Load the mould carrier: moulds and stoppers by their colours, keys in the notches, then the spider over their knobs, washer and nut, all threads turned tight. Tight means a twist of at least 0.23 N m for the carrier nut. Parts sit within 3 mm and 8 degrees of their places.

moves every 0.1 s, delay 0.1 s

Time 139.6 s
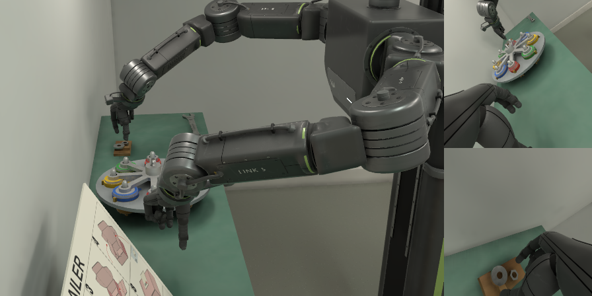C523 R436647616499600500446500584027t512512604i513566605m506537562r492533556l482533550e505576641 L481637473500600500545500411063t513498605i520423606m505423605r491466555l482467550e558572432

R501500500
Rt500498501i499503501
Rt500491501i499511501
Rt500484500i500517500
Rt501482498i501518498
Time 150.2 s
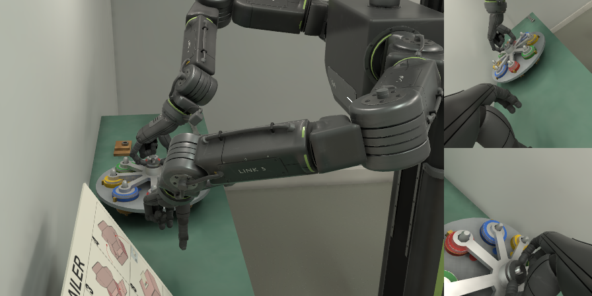C523 R465637542500600500401500488017t514518591i514559591m505538554r491535549l482534544e498561614 L481637473500600500545500411063t513498605i520423606m505423605r491466555l482467550e558572432

Rt499497500m500499504r500499504l500499502
Rm500500505l501498503
Ri500501500m500500505r500500503
Rt500498500i500502500m500500504r500500503l501499502
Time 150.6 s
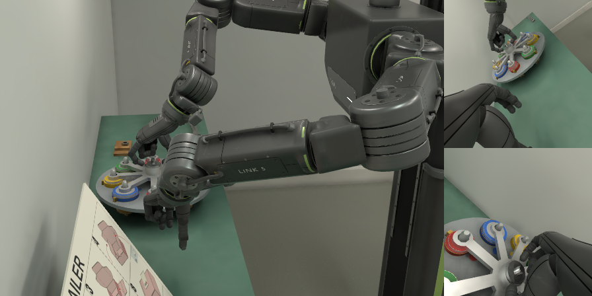C523 R465637542500600500401500488024t513514591i513564591m505537557r491534552l482533546e498561614 L481637473500600500545500411063t513498605i520423606m505423605r491466555l482467550e558572432

R501498501m500499503r500500502
R501495501r500500502l500500501
R501490501m500500501l500500501
R501485502
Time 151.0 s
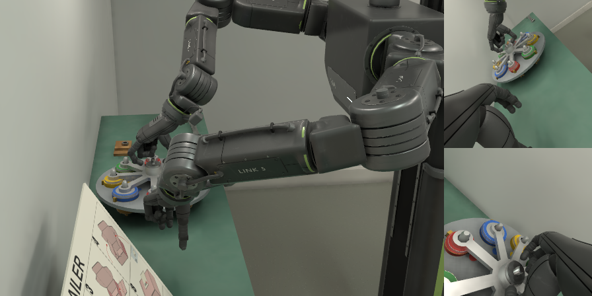C523 R465636542500600500401500488026t513513591i513566591m505536562r491534554l483532548e498561614 L481637473500600500545500411063t513498605i520423606m505423605r491466555l482467550e558572432

R500476503e503484503
R499470506500501500500l500501501
R496473515500502500500
R492483526500504499500t500503499i500497500
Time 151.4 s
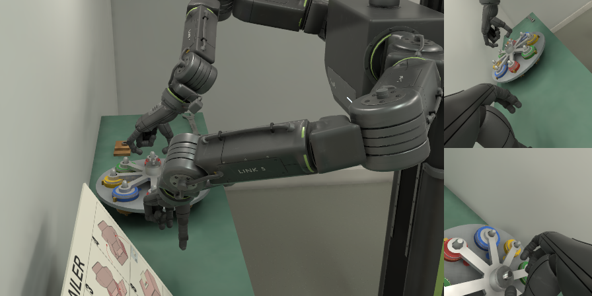C523 R465630542500600500401500488026t513512591i513566591m505537562r491534555l482532549e499556615 L481637473500600500545500411063t513498605i520423606m505423605r491466555l482467550e558572432

R487492542500506499500t500505499i500495500
R483497553500507500500e509497538
R481499561500508500500i501496500e512498542
R480499563500509500500i500497500e514499542
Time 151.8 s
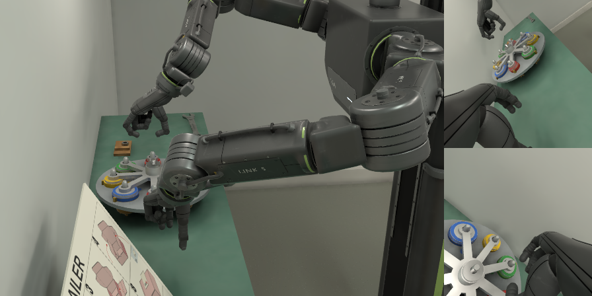C523 R460624555500600500400500495020t513516590i514562591m505537562r491534555l482533550e502554626 L481637473500600500545500411063t513498605i520423606m505423605r491466555l482467550e558572432

R480499563500509500500t501502500e515502540
R480500563501509500500e516504538
R480503563501509500500t500501500i500497499e516506534
R480506563500509500500i500500501e516507531
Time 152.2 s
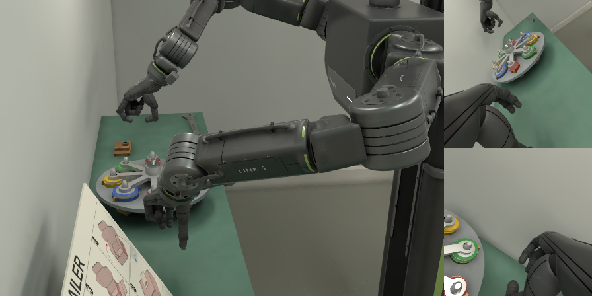C523 R453624577500600499400500505017t514519590i514559591m505537562r491534555l482533550e507554641 L481637473500600500545500411063t513498605i520423606m505423605r491466555l482467550e558572432

R481514561500509500500i500501500
R482522558500508500500
R483532555501508501500t500501501
R483537552501507501500e507528515
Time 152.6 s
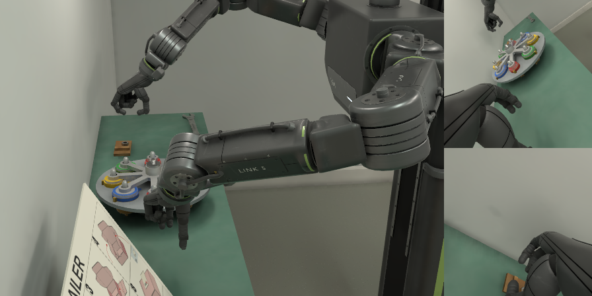C523 R446629599501600499401501516016t514519590i514559591m505537562r491534555l482533550e513558652 L481637473500600500545500411063t513498605i520423606m505423605r491466555l482467550e558572432

R484540549501507501500
R486538546500507500500
R489531536500505500500
R493522526500504501500
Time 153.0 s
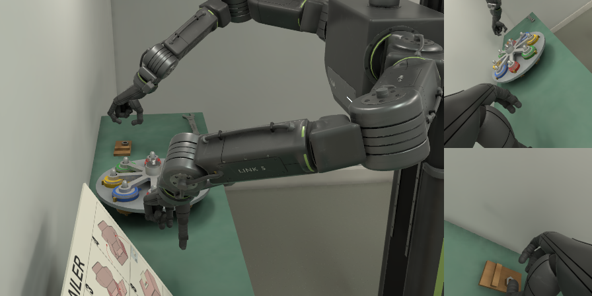C523 R439643617501600500403501525016t514520591i514559591m505537562r491534555l482533550e515567657 L481637473500600500545500411063t513498605i520423606m505423605r491466555l482467550e558572432

R497511514
hold
R501500501
hold
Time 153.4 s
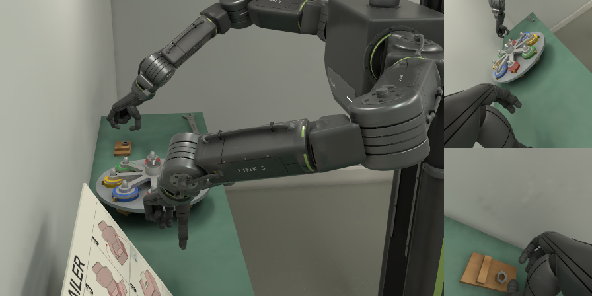C523 R437649624500600499404500528016t514520591i514559591m505537562r491534555l482533550e516570657 L481637473500600500545500411063t513498605i520423606m505423605r491466555l482467550e558572432

hold
hold
hold
R501499499
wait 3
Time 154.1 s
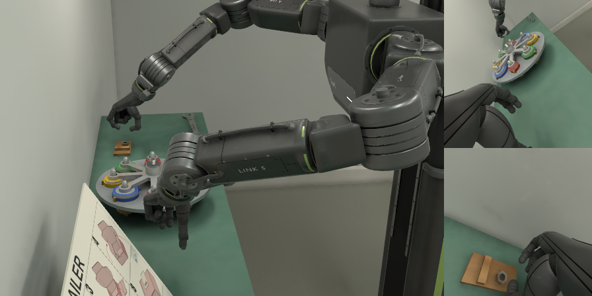C523 R437649624500600500404500528016t514520591i514559591m505537562r491534555l482533550e516570657 L481637473500600500545500411063t513498605i520423606m505423605r491466555l482467550e558572432

R500507500
R499515500
R499520500
R500521500
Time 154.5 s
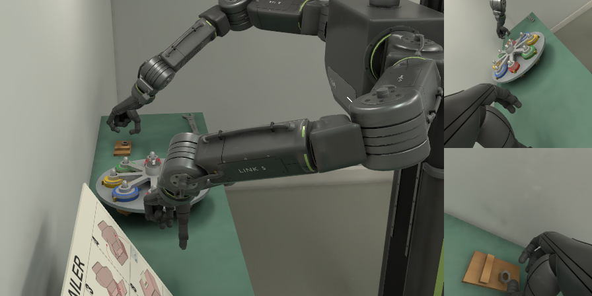C523 R437651624500600500404500528016t514520591i514559591m505537562r491534555l482533550e515572656 L481637473500600500545500411063t513498605i520423606m505423605r491466555l482467550e558572432

R500518500500500500500e494508492
R501515500t501502499i500498500e494506492
R501510500
R501506500t501505499i501496499m500500498r500500498l500500498
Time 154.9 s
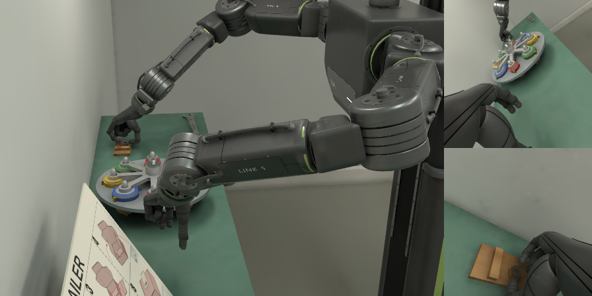C523 R437659624500600500404500528014t514521590i514559591m505537562r491534555l482533550e513575654 L481637473500600500545500411063t513498605i520423606m505423605r491466555l482467550e558572432

Rt500504500i500496500m500500501r500499500l500500501
R501501501500499500500i500496501m500500501l500500501
Ri500496501
R501500500500500500500t500502500i500496500r500500501
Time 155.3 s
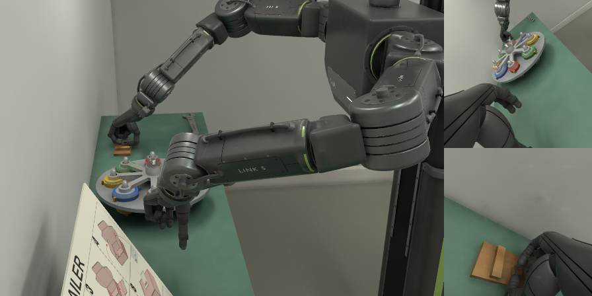C523 R437660624500600500404500527008t514525590i515554591m505537562r491533555l482533550e513575654 L481637473500600500545500411063t513498605i520423606m505423605r491466555l482467550e558572432

R501500500t500502500i500495500
Rt500499500i500499500
Rt501502498i501497498m500500499r500500499l500500499
R501499500t501506497i501495497m500500497r500500497l501500498
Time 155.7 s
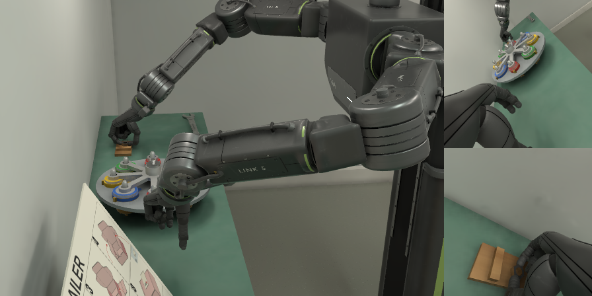C523 R437660624500600500404500528007t514524591i515552591m505537562r491533556l482533550e513575654 L481637473500600500545500411063t513498605i520423606m505423605r491466555l482467550e558572432

R501494500t501507497i501494497
R502486500t501507498i501493498m500500497r500500497l501500498
R503473496500497500500m500500497l501500498
R505461490500493500500r500500498
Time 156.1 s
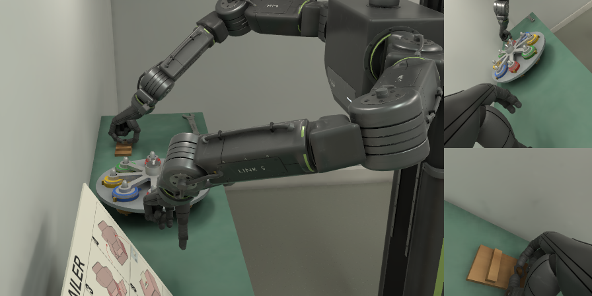C523 R437658624500600500404500528006t515526590i515551591m505537559r492533553l482533548e513575654 L481637473500600500545500411063t513498605i520423606m505423605r491466555l482467550e558572432

R507452480500485500500i501493497m500500497r500500498l500500498e507474508
R511450470500478500500
R514453461500472500500t500508497m500500498r500500498l500500498
R517459455500468500500m500500498r500501498
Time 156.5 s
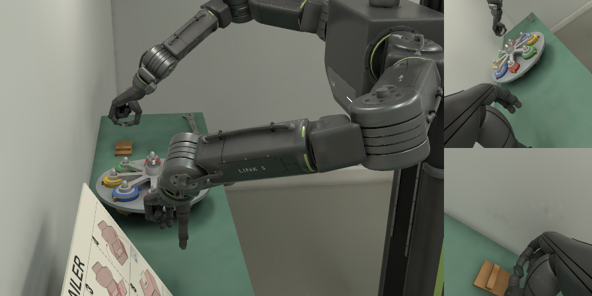C523 R439641616500600500400500508006t515526590i515551592m505537555r492533550l482533546e516567658 L481637473500600500545500411063t513498605i520423606m505423605r491466555l482467550e558572432

R518470452500465499500
R518481450500464499500m500501498l500501499
R518490449499463499500e491493488
R518496449499463500500e488494484
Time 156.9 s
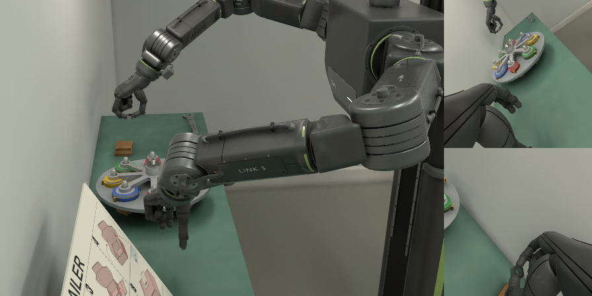C523 R445631598500600501406501466006t514526590i515551592m505537553r492534548l482534544e517561658 L481637473500600500545500411063t513498605i520423606m505423605r491466555l482467550e558572432

R518498449499463500500r500501499l500501499
R519500449499463500500
R519500449499463500500
R518500449499463500500
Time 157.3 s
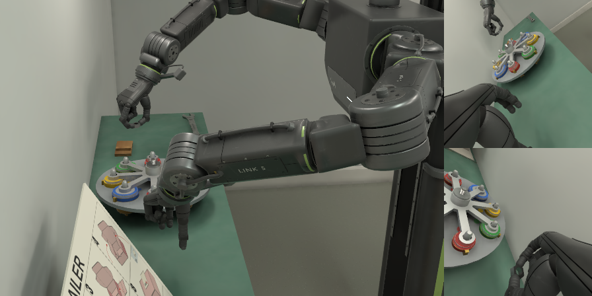C523 R451630580500600501430501428006t514526590i515551592m505538553r492535548l482535543e513560652 L481637473500600500545500411063t513498605i520423606m505423605r491466555l482467550e558572432

R518500449499463500500t501507497r499501499
R519500449499463500500
R519499449499464500500
R519499450499464500500e482519460
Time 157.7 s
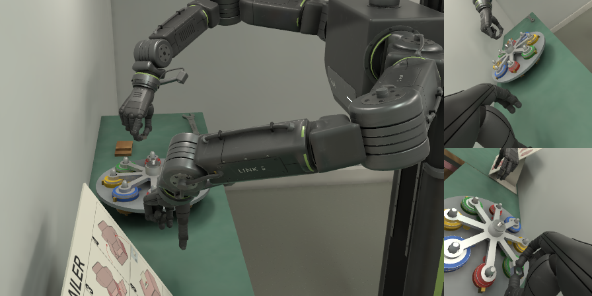C523 R457630564500600501464501407006t514526590i515551592m505538553r491536547l482535543e506566643 L481637473500600500545500411063t513498605i520423606m505423605r491466555l482467550e558572432

R518500453499466500500e484515458
R516500458499469500500
R512499468499476500500
R509499479499484500500
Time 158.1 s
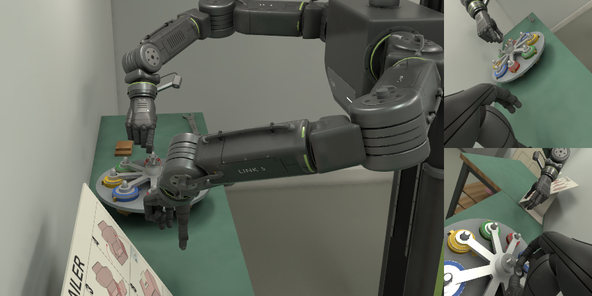C523 R463630545500600500510500401006t515526590i515551592m505538553r491536547l482535543e501571629 L481637472500600500545500411063t513498605i520423606m505423605r491466555l482467550e558572432

R505499490
hold
hold
R501500501
hold
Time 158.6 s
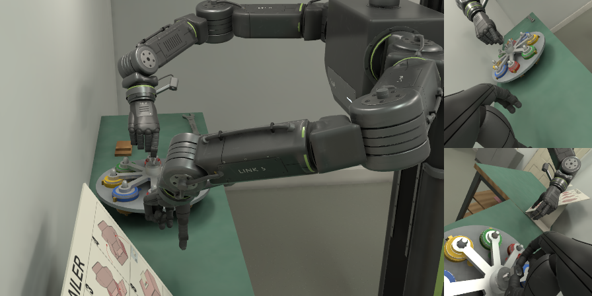C523 R465630541500600500520500402006t515526590i515551592m505538553r491536547l482535543e499574623 L481637473500600500545500411063t513498605i520423606m505423605r491466555l482467550e558572432

R501500501500499500500
hold
R501500502
R502501502500500501500
R502503503
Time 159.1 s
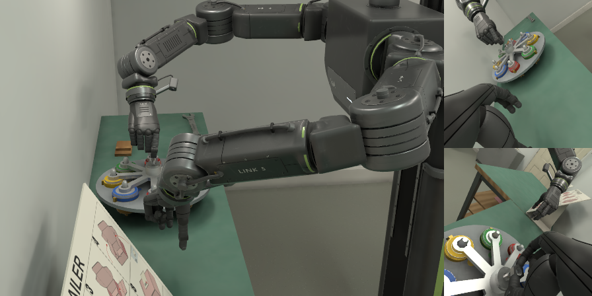C523 R465630541501600500521500402006t515526590i515551592m505538553r491536547l482535543e499574623 L481637472500600500545500411063t513498605i520423606m505423605r491466555l482467550e558572432

R502505502
R502506502
R501505501
R501505501
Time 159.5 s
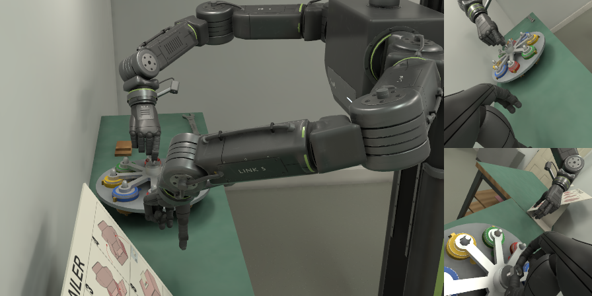C523 R465632541500600500521500402006t515526590i515551592m505538553r491536547l482535543e499575623 L481637473500600500545500411063t513498605i520423606m505423605r491466555l482467550e558572432

R501504501
R501504501
R501504501
hold
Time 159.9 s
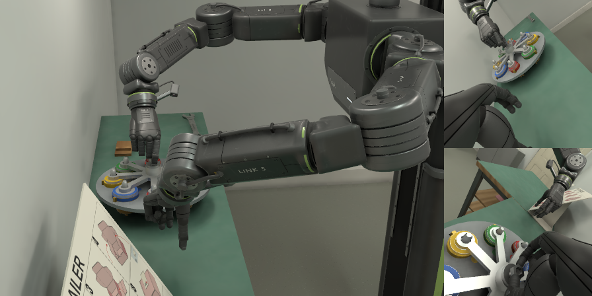C523 R465634541500600500521500402006t515526590i515551592m505538553r491536547l482535543e499576623 L481637472500600500545500411063t513498605i520423606m505423605r491466555l482467550e558572432

R501502502
Ri502492495
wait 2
R501501502501522500500e502486510
R501501502501544500500
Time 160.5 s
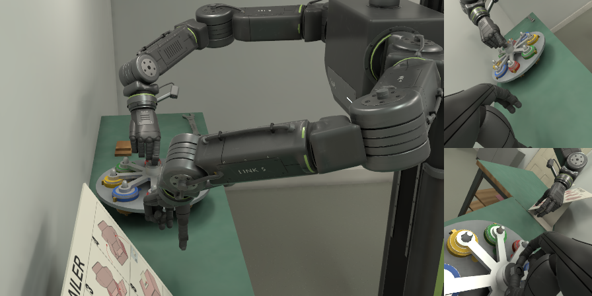C523 R465635541500600500521500402006t515526590i516551591m505538553r491536547l482535543e499576623 L481637472500600500545500411063t513498605i520423606m505423605r491466555l482467550e558572432

R501500502500553500500e503448505
R501500503499549500500
R502500503499544500500e503460490
R503500503499547500500e500494496
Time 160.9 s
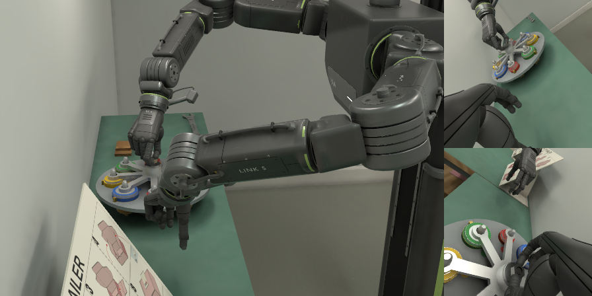C523 R465635541500600501467501406006t515526590i516551591m505538553r491536547l482535543e500561625 L481637473500600500545500411063t513498605i520423606m505423605r491466555l482467550e558572432

R502500503499555500500
R500499503499562501500
R500499502499567502500e493513469
R501499502500568502500e495498455
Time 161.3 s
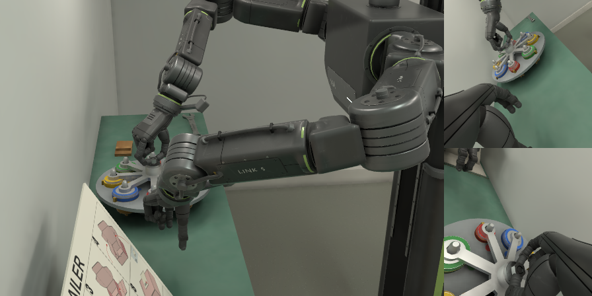C523 R465635542502600501423502437005t514527589i516552591m505538553r491536547l482535543e500560622 L481637472500600500545500411063t513498605i520423606m505423605r491466555l482467550e558572432

R501499502500568502500i501493497e499486441
R501498503500552502500t500503499i500497499e502483448
R502497503500529502500t500501500i500501500
R501497503t500499500
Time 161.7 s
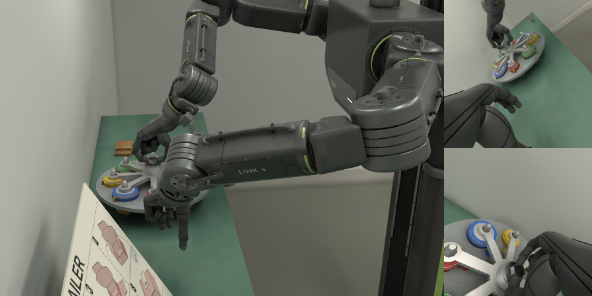C523 R465635542501600500402501521006t515526590i516551591m505538553r491536547l482535543e499558605 L481637472500600500545500411063t513498605i520423606m505423605r491466555l482467550e558572432

R501497503500501500500i500502500
R501498501500485500500t500498500i500502500
R500499500500462500500t500498500i500503500e501493526
R500499500500444500500t500498500
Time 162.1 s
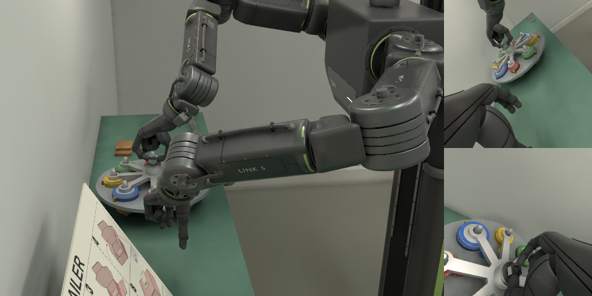C523 R465634542500600500403500525009t515524590i516554591m505538553r491536547l482535543e499556604 L481637473500600500545500411063t513498605i520423606m505423605r491466555l482467550e558572432

R500499501500436500500m500500501r500499501l500500501e504493544
R501499501500436500500i499501500m500499503
R502499501500438499500i499501500m500500505r500499505l500500503e504499529
R502499500499443499500m500500505l501498504
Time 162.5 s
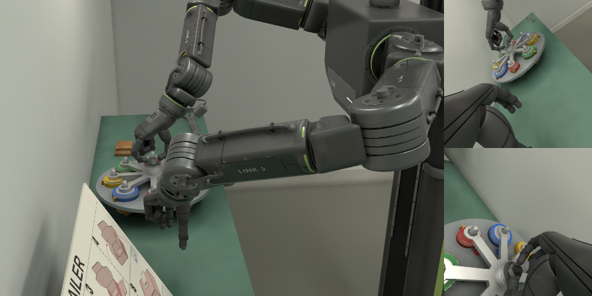C523 R465635542500600501411501455012t515522590i516556591m505537554r491535548l481535544e500554617 L481637473500600500545500411063t513498605i520423606m505423605r491466555l482467550e558572432

R500498499498449500500t499499500m500500505l501498504e500513516
R498498499497455501500i499500500r500499502e498536521
R499498499498456501500t500502500i500498500m500499504r500499504l500500503e497558521
R500499501499450500500i500499500m500500502r500500503l500500502
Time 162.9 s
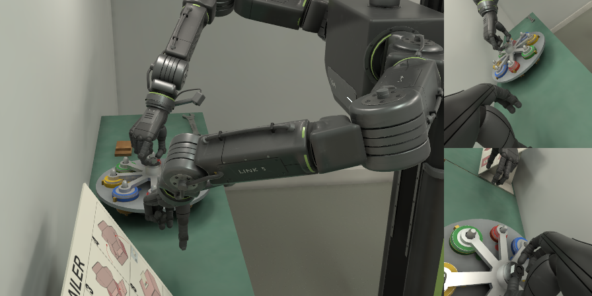C523 R465635542501600502451502413012t514522590i515557591m505537560r491534552l482533548e501558624 L481637472500600500545500411063t513498605i520423606m505423605r491466555l482467550e558572432

R502500502499445500500t500501500
R503500500498458499500t500504500i500496500
R503499500498478500500i500500501
hold
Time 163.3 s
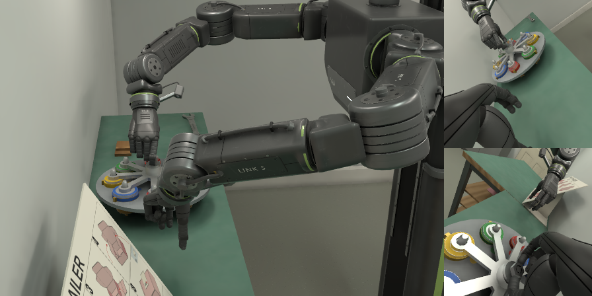C523 R465635542500600501514501401009t514524590i515555591m505537562r491534555l482533550e500576624 L481637473500600500545500411063t513498605i520423606m505423605r491466555l482467550e558571432

R501499501500502501500t500499500i500499500
R500500501500521501500t500501498i500495498m500500499r500500499l501500499e501487509
R500500501501542501500t501504498i501492497m500500497r500500497l501500498
R500499502500552500500t501507497i501492497
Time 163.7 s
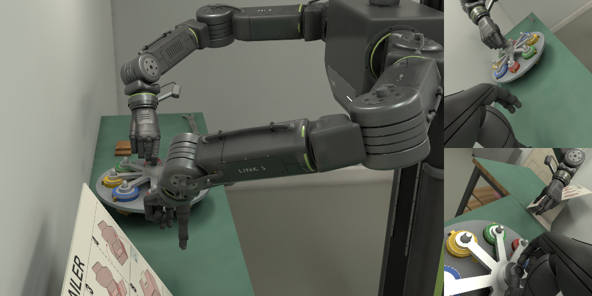C523 R465635541500600501512501401007t514525590i515554591m505537562r491534555l482533550e500576624 L481637473500600500545500411063t513498605i520423606m505423605r491466555l482467550e558571432

R502498503499552500500m500500497l501500498e503459503
R503499503499551500500m500500497r500500498l501500498e501481499
R503499502499555500500r500500498
R501499502499562501500i502491496m500500497r500500498l500500498
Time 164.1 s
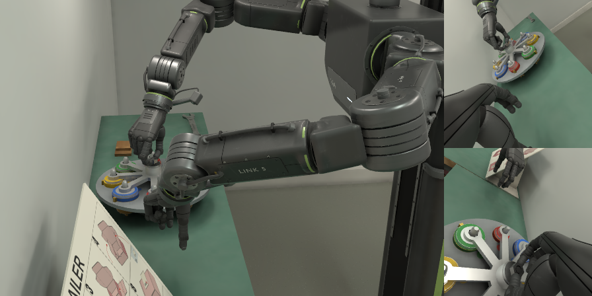C523 R465635542500600502458502409006t515527590i515553592m505537558r491534552l483533548e500563627 L481637472500600500545500411063t513498605i520423606m505423605r491466555l482467550e558572432

R501498502499566502500r500500498l500500498
R501498502499568503500m500500498r500500498e493502459
R502498501500568502500i501492496m500500498r500501498l500501498e495485443
R502498501501562502500t500504499i500494498r500500499e500472436 Le499503500
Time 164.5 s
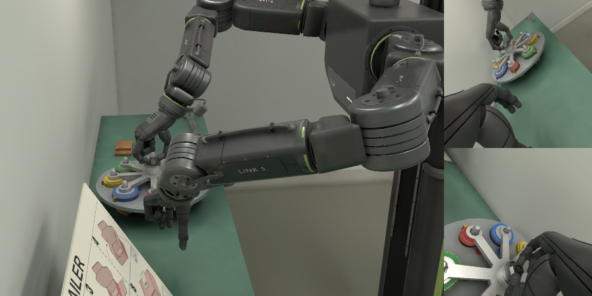C523 R465635542502600500407502463005t515527589i515553592m505537555r492534550l482533545e499565620 L481637472500600500545500411063t513498605i520423606m505423605r491466555l482467550e558572432

R501498502501542502500t500502500i500499500m500500501r500500501l500500501e503475451
Rt500500499i500501500e504483473
R500498503500505501500t500499500i500502500
R500499502500494500500t500499499i500502499
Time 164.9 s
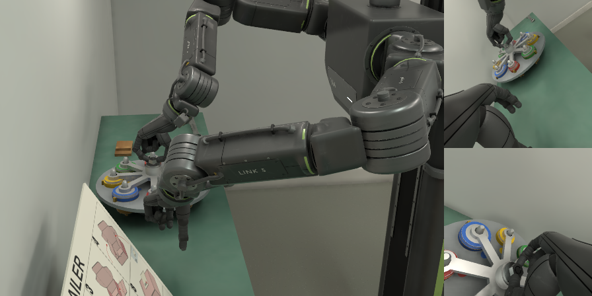C523 R465635542500600500404500529007t514526590i515553592m505537555r492534550l482533545e499557603 L481637472500600500545500411063t513498605i520423606m505423605r491466555l482467550e558572432

R500499501500474500500t500498500i500503500
R500499501501453500500t500497501e501493533
R501499501500439500500t500498500
R501499501500435500500e504494539
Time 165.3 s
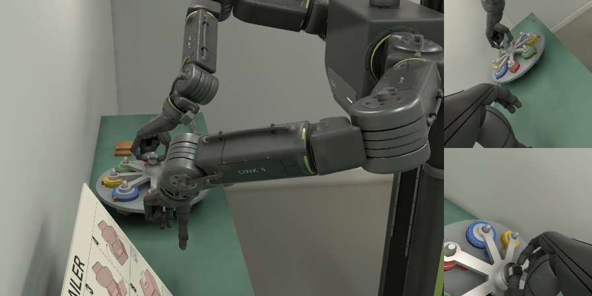C523 R465635542500600500400500504011t515523590i515556592m505537555r492534550l482533545e499555608 L481637473500600500545500411063t513498605i520423606m505423605r491466555l482467550e558572432

R501500501500437500500i500501500m500500503r500500502l500500501
R502500500500441499500m500500505r500500504l500500502
R501498500499448500500m500500505l500500503e503495511
R499497498498455501500t500499501l500500501e499516515
